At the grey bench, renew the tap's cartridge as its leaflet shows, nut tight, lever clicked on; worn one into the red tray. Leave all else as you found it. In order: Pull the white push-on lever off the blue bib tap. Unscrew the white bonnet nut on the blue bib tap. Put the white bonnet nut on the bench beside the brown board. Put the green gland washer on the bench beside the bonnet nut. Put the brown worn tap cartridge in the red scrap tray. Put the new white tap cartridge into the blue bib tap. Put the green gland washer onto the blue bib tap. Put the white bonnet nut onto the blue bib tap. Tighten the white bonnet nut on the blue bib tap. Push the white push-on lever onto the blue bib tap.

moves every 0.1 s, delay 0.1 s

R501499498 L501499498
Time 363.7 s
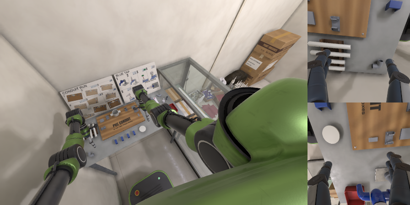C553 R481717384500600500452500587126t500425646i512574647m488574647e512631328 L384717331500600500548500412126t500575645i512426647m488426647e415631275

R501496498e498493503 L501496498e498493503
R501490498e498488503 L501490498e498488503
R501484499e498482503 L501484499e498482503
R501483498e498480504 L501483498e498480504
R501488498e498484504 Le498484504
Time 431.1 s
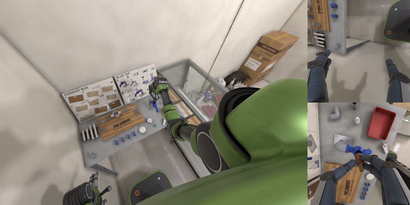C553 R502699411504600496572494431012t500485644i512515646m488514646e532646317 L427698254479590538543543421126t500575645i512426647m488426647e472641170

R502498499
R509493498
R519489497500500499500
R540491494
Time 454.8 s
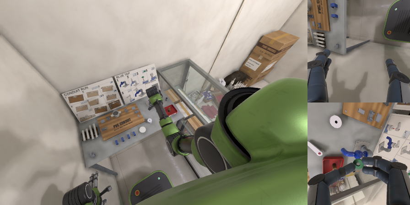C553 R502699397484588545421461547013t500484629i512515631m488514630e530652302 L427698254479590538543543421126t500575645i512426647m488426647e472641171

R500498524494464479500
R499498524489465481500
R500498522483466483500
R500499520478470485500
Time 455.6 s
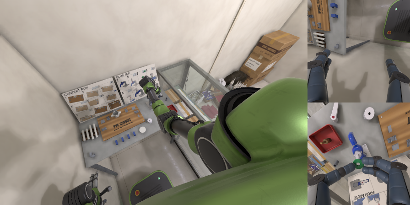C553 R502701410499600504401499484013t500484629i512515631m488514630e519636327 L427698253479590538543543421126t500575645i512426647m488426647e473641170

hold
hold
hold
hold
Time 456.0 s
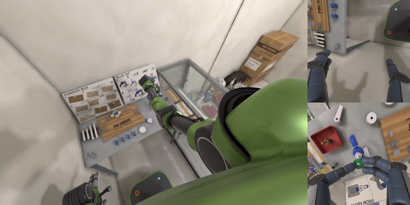C553 R502702411499600500402499482013t500484629i512515631m488514630e519635329 L427698253479590538543543421126t500575645i512426647m488426647e473641170

hold
R500503500
R500507499
R500510499
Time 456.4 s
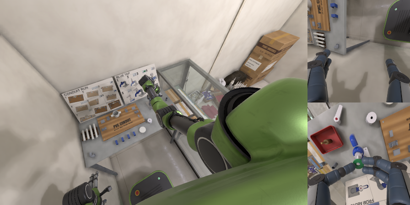C553 R502703411499600500402499482013t500484629i512515631m488514630e519634329 L427698253479590538543543421126t500575645i512426647m488426647e473641170

R501510498t500504498i500498500m500499500
R500511499
R501513499
R500515499
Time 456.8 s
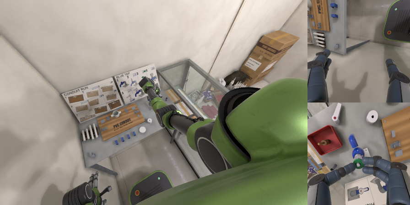C553 R502708411499600500402499482013t500485628i512515632m488515631e518633330 L427698253479590538543543421126t500575645i512426647m488426647e472641170

R500515499
R500510499
hold
hold
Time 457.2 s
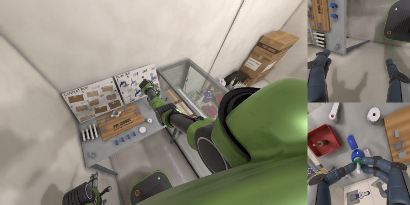C553 R502712411499600500402499482013t500485628i512515632m488515631e518632331 L427698253479590538543543421126t500575645i512426647m488426647e473641170

hold
Rt500501499i500498499
Rt500499500i500499500m500499500
Rt500498500i500502500m500502500
Rt500497500i500503500m500503500
Rt500496500i500505500m500505500
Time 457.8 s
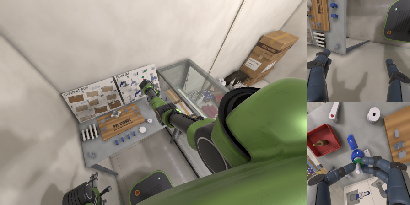C553 R502712411499600500402499482014t500484628i512516632m488515631e518632331 L427698253479590538543543421126t500575645i512426647m488426647e473641170

Rt500492501i500509500m500509500
Rt500492501i500508499m500508500
hold
Ri500502499
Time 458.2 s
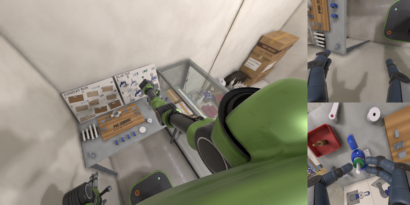C553 R502712411499600500402499482030t500476629i512524631m488523631e518632331 L427698253479590538543543421126t500575645i512426647m488426647e473641170

hold
R500493499
R500481499
R501470499
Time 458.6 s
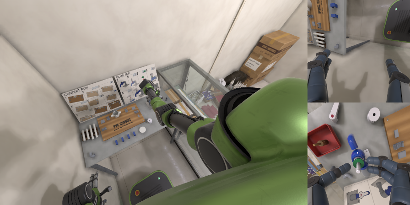C553 R502708411499600500402499482033t500475629i512525631m488525631e518633330 L427698253479590538543543421126t500575645i512426647m488426647e473641170

R501464498
R501470499
R500482499
R500493499
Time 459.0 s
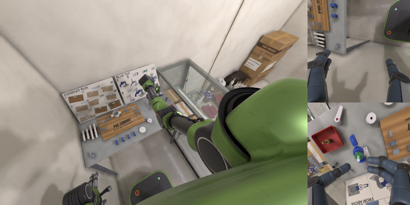C553 R502700411499600501402499482033t500475629i512525631m488525631e519635328 L427698253479590538543543421126t500575645i512426647m488426647e472641171

hold
hold
hold
Rt500497503i500502502m500502502
Rt500486511i500512510m500512510
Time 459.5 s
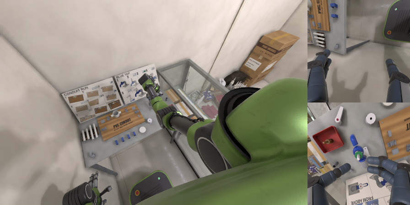C553 R502699411499600500402499482033t500475629i512525631m488525631e519635328 L427698253479590538543543421126t500575645i512426647m488426647e473641170

Rt500469517i500530517m500530516
Rt500459514i500538515m500538514
Rt500465506i500533507m500533507
hold
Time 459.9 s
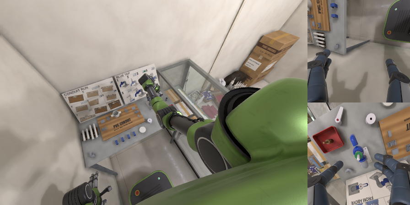C553 R502699411499600500402499482101t500440647i512558648m488558648e519635328 L427698253479590538543543421126t500575645i512426647m488426647e473641170

Rt500491498i500511498m500511498
hold
Rt500498500m500504499
R499499496500496500500t500509500i500492500m500492500
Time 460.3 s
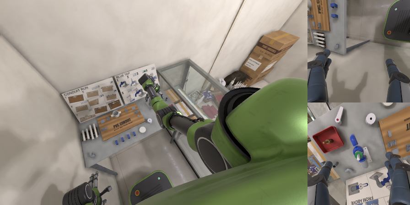C553 R502699411499600500402499482126t500426645i512573647m488572647e519635328 L427698253479590538543543421126t500575645i512426647m488426647e473641170

R498499491500489501500t500513500i500488500m500488500
R495499483499479502500i500489500m500488500
R493499475499470503500t500511499i500490499m500490499
R491500470498463504500t500512500i500489500m500489500
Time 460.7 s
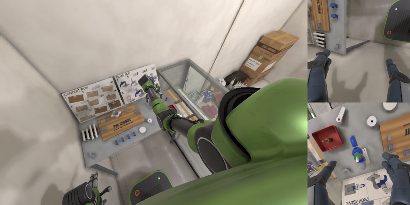C553 R501699406497600499407497462104t500439645i512560647m488560647e521641321 L427698253479590538543543421126t500575645i512426647m488426647e473641170

R490500468498460504500t500512500i500489500m500489500
R490502468497459504500t500513500i500488500m500488500
R489504468496458504500t500503500i500498500m500498500
R489509468496458503500t500513500i500490500m500490500
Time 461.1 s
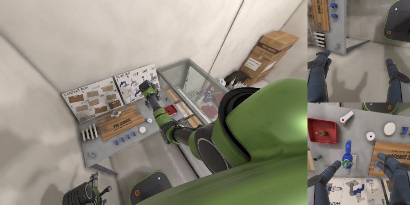C553 R497700397495600494432492427079t500452645i512548647m488548647e526649308 L427698254479590538543543421126t500575645i512426647m488426647e472641171

R489514468496459503500t500503500i500495500m500495500
R490523468496460502500t500512499i500491500m500491500
R490534468495461502500t500498500i500499500m500499500
R492547473496467501500
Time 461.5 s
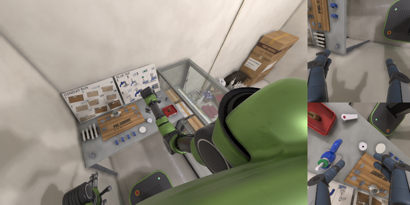C553 R493707384498599486481486403063t500461645i512541647m488541647e530653298 L427698254479590538543543421126t500575645i512426647m488426647e472641171

R494556481497477501500
R497554489499488501500
R499544495
R501529498
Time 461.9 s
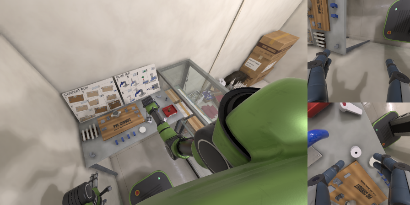C553 R491724380501598483502483402069t500456646i512543647m488542647e530654296 L427698254479590538543543421126t500575645i512426647m488426647e472641171

R501516500
R501506500
hold
hold
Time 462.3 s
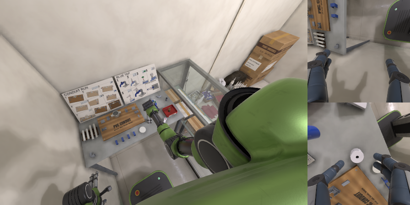C553 R491730380500599483502483401069t500456646i512543647m488542647e530654296 L427698254479590538543543421126t500575645i512426647m488426647e472641171

hold
R500508499t500505500i500495500m500495500
R500516498
R500521498t500505500
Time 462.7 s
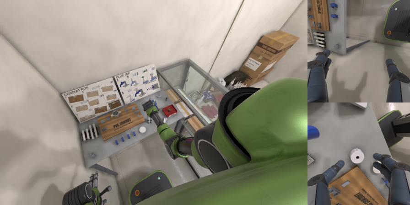C553 R491732380500599483502483401063t500459646i512540647m488540647e530654297 L427698254479590538543543421126t500575645i512426647m488426647e472641171

R500520498t500505500i500495500m500495500
R501518499t500505500i500495500m500495500
R501516498t500505500i500495500m500495500
R501510499500500500500t500505500i500495500m500495500
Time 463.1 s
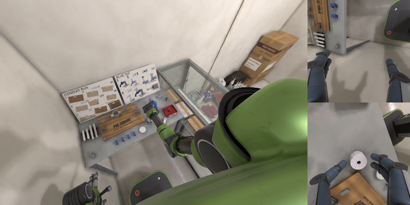C553 R491739379500599483502483401053t500465646i512535647m488534647e529653299 L427698254479590538543543421126t500575645i512426647m488426647e472641171

Rt500505500i500495500m500495500
Rt500505500i500495500m500495500
Rt500505500i500494500m500495500
Rt500505500i500494500m500494500
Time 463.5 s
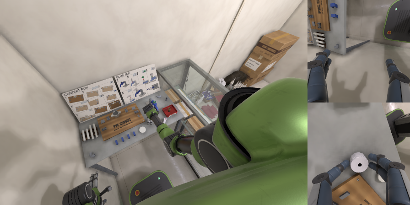C553 R491741379500599483502483402042t500470646i512529647m488529647e529653299 L427698254479590538543543421126t500575645i512426647m488426647e472641171

Rt500505500i500494500m500494500
Rt500505500i500494500m500494500
Rt500501500i500499500m500499500
Rt500512496i500491497m500491497
Rt500523491i500483494m500482494
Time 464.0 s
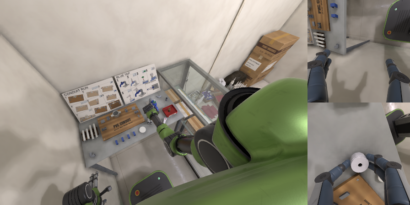C553 R491741379500599483502483402035t500473646i512525647m488526647e529653299 L427698254479590538543543421126t500575645i512426647m488426647e472641171

Rt500531486i500477491m500476491
Rt500529487
Ri500476491m500476491
R500499500
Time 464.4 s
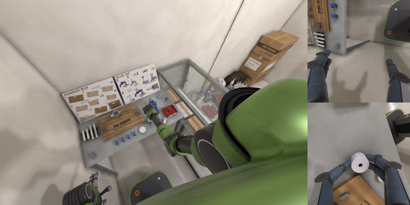C553 R491741379500598483502483402032t500476644i512524646m488525647e529653299 L427698254479590538543543421126t500575645i512426647m488426647e472641171

hold
hold
hold
R501491499
R501480499
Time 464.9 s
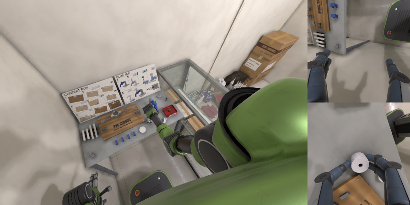C553 R491741379500598483502483402032t500476644i512524646m488525646e529653299 L427698254479590538543543421126t500575645i512426647m488426647e472641171

R501462499
R500448499
R500437500
R501433502
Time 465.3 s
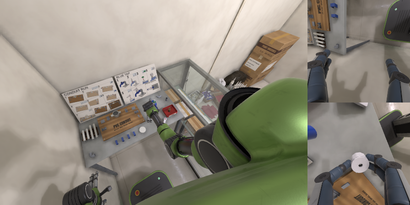C553 R491727379500599483502483401032t500476644i512524646m488525646e531654295 L427698254479590538543543421126t500575645i512426647m488426647e472641171

R504432509500503500500
R508435519499507500500
R513444537499512500500
R518456552499517499500
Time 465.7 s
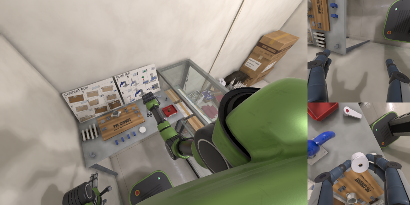C553 R493702386499599483495483402032t500476644i512524646m488525646e530653300 L427698254479590538543543421126t500575645i512426647m488426647e472641171

R522472564499521499500
R524486566500522499500
R520499552500517500500
R513506532501511500500
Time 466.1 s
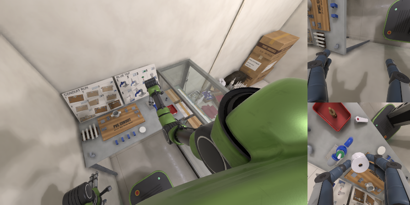C553 R500695405495598483473482405032t500476644i512524646m488525646e527644319 L427698254479590538543543421126t500575645i512426647m488426647e472641171

R506508514
R502505505
R500501501501501500500
R500500499
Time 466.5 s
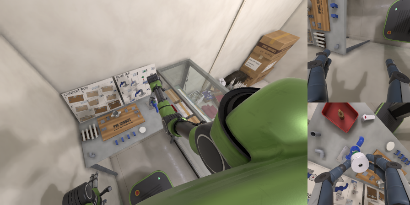C553 R502698411494598484467483407032t500476644i512524646m488525646e527642322 L427698253479590538543543421126t500575645i512426647m488426647e472641170

hold
hold
hold
R501507499502500501500
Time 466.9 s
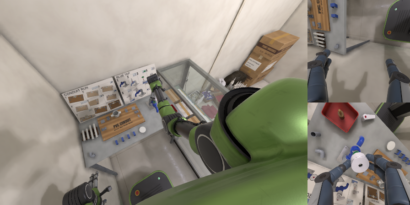C553 R502698411494599484466483407032t500476644i512524646m488525646e527642322 L427698253479590538543543421126t500575645i512426647m488426647e472641170

R502514498
R502521498502500501500
R501522499
R500520499
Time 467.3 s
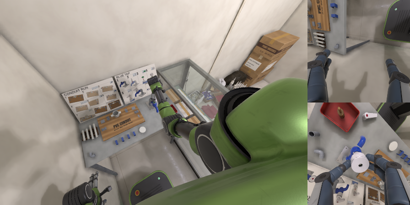C553 R503703411493599486467484407032t500476644i512524646m488525646e527643321 L427698253479590538543543421126t500575645i512426647m488426647e472641171

R500517499t500527489
R500514499
R500513499
R500508499
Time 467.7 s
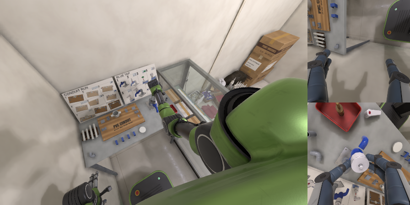C553 R503709411493599486467484407032t500476644i512524646m488525646e527642321 L427698253479590538543543421126t500575645i512426647m488426647e472641170

hold
hold
hold
hold
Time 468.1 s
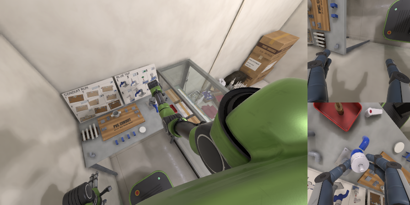C553 R503711412493599486467484407032t500476644i512524646m488525646e527642322 L427698254479590538543543421126t500575645i512426647m488426647e472641171

R501501499500509500500
R501501499500519500500
R501501498500535500500
R501501498500548500500
R501501498500558500500
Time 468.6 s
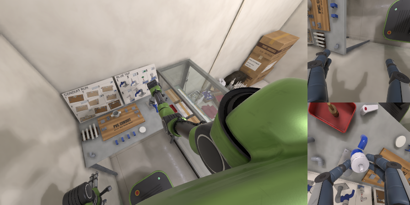C553 R503711412489599488444484419032t500476644i512524646m488525646e526641323 L427698254479590538543543421126t500575645i512426647m488426647e472641171

R501501498500563500500
R501500497500565500500
R500500497500566499500
R500500498499567500500
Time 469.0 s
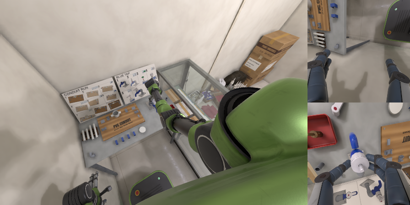C553 R503711411483599499404483478032t500476644i512524646m488525646e523636329 L427698254479590538543543421126t500575645i512426647m488426647e472641171

R499500498499567500500
R499500498499566500500
R499500498499566500500
R499500499499566501500
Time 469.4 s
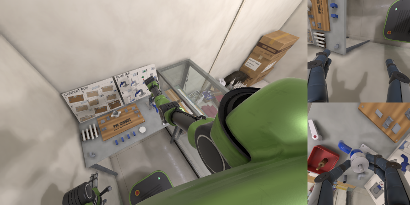C553 R502711411488599512423484562032t500475644i512524646m488524646e521629337 L427698254479590538543543421126t500575645i512426647m488426647e472641171

R499499499500566501500
R499499499500566501500
R499499500500566501500
R499499500500567501500
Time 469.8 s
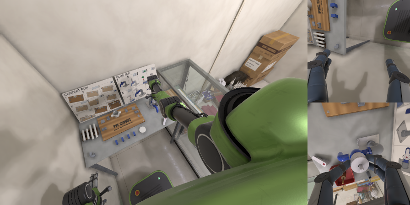C553 R502711411498599517480483596032t500475644i512524646m488524646e524626339 L427698254479590538543543421126t500575645i512426647m488426647e472641171

R499499500500567501500
R499499501501567501500
R499499501501566501500
R499499501501566501500
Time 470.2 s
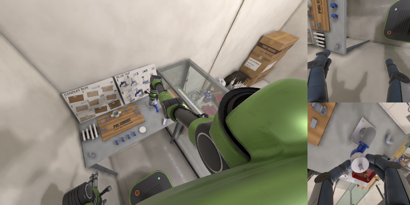C553 R502711410511599513555483582032t500475644i512524646m488524646e527631336 L427698254479590538543543421126t500575645i512426647m488426647e473641171

R500499501501566501500
R500499501501566501500
R501498501501566500500
R501498501501564500500
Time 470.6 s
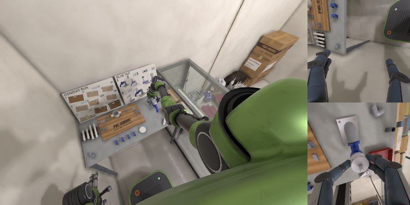C553 R502711411517599500598483509032t500475644i512524646m488524646e529637329 L427698253479590538543543421126t500575645i512426647m488426647e473641170

R501498501501561500500
R501498500502549500500
R501498500502536500500
R501498499501520500500
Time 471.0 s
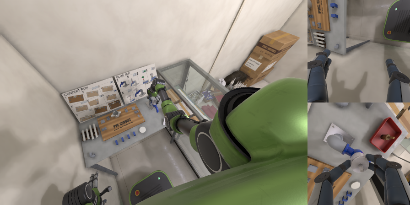C553 R502711411514599491587483453032t500475644i512524646m488524646e530641324 L427698253479590538543543421126t500575645i512426647m488426647e473641170

hold
R500498499
hold
R500498499500500499500
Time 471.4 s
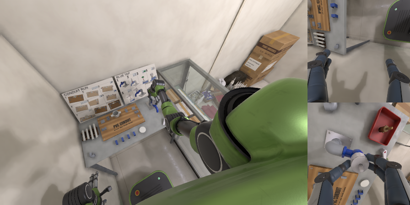C553 R502711411513599490580484443032t500475644i512524646m488524646e530641323 L427698253479590538543543421126t500575645i512426647m488426647e473641170

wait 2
Rt500521493i500482494m500481494
Rt500507498i500494498m500494498
Rt500499500i500501500m500501500
Rt500498500i500502500m500502500
Rt500497500i500503500m500503500
Rt500497500i500503500m500503500
Ri500503500
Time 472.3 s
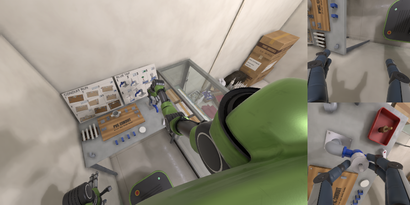C553 R502711411514599490580483443040t500471645i512528647m488528647e530641324 L427698253479590538543543421126t500575645i512426647m488426647e472641170

Rt500499500i500503500m500502500
R500499499500499500500t500499500
R500499498500492500500m500501500
R500499498500482500500t500499501
R500499498500465500500t500499501
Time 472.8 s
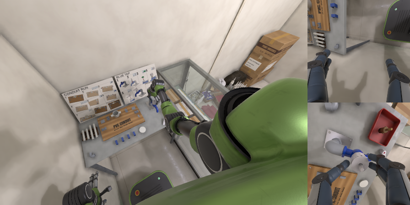C553 R502711411515599491585483450043t500469645i512530647m488530647e530641324 L427698253479590538543543421126t500575645i512426647m488426647e472641170

R500499498500450500500
R500499497500438500500
R500500497500432500500
R501499497500429501500
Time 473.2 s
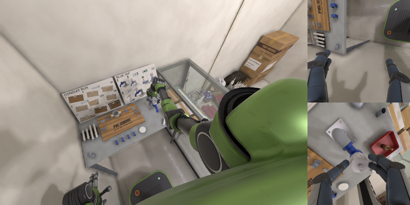C553 R502711411518598503597482514044t500469646i512530647m488530647e529637329 L427698253479590538543543421126t500575645i512426647m488426647e472641170

R501499497499428501500
R501499497499428500500
R501498498499428500500
R501498498499428500500
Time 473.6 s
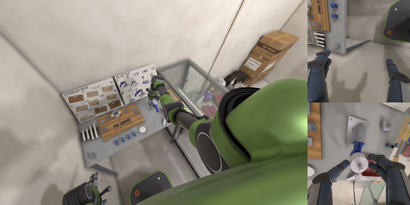C553 R502711410509598515552482583044t500469646i512530647m488530647e527631335 L427698253479590538543543421126t500575645i512426647m488426647e472641170

R501498498499428500500
R501499498499428500500
R502499498500428500500
R501498499500428500500
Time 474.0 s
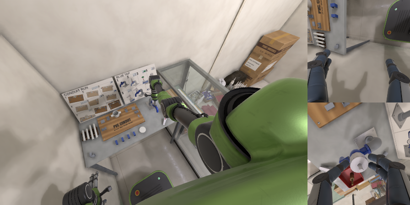C553 R503711411494598517470482594044t500469646i512530647m488530647e524627338 L427698253479590538543543421126t500575645i512426647m488426647e473641170

R501499499500428499500
R501499500500428499500
R501499499500428499500
R500499500500428500500
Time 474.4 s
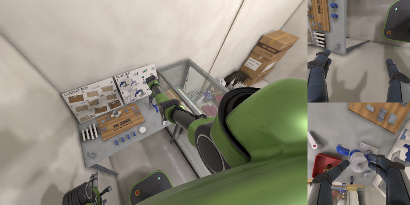C553 R503711411483598504405482527044t500469646i512530647m488530647e522631334 L427698253479590538543543421126t500575645i512426647m488426647e473641170

R500499500501428500500
R500499500501428500500
R500499500501428499500
R500499500501431499500
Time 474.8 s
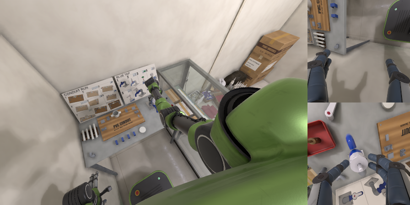C553 R502710411484598491413482454044t500469646i512530647m488530647e524637327 L427698253479590538543543421126t500575645i512426647m488426647e472641170

R500499500501437500500
R500500500501450500500
R500499500501464500500
R500500499501480500500
